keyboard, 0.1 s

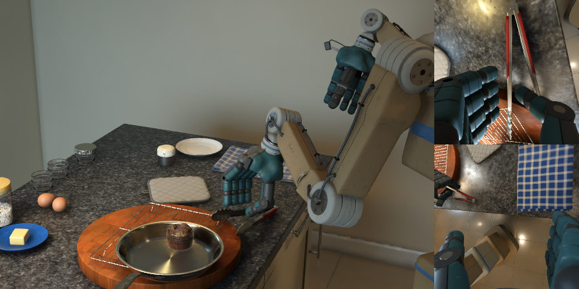R 388 627 2018, -38 91 -17, 28 30 91, 156, tips 0 -96 181, 43 93 184, 14 93 184, -14 93 184, -43 93 184. L 92 832 1706, -36 93 6, 63 29 -72, 30, tips 0 30 180, 43 -26 183, 14 -26 183, -14 -26 183, -43 -26 183. Camera 908, 1 36 93, 100 -2 0

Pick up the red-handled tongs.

L> a1 f3 w1 x2 index 0 1 0 middle 0 1 0 ring 0 1 0 little 0 1 0
